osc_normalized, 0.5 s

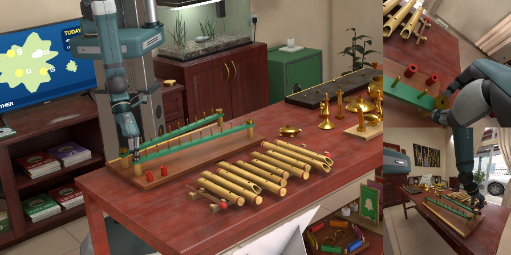R 487 308 872, 0 0 -100, 83 56 0, 15, tips 16 26 124, 15 68 126, 7 45 69. Base. Camera 1891 1069 1551, -87 -34 -36, -33 94 -10

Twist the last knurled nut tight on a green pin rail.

[-0.002, 0.002, -0.002, 0.000, 0.000, 0.000, 0.92, -0.104, 0.064, 0.000, 0.104, -0.065, -0.003, 0.000, 0.000, 0.000, 0.000, 0.000, 0.000]
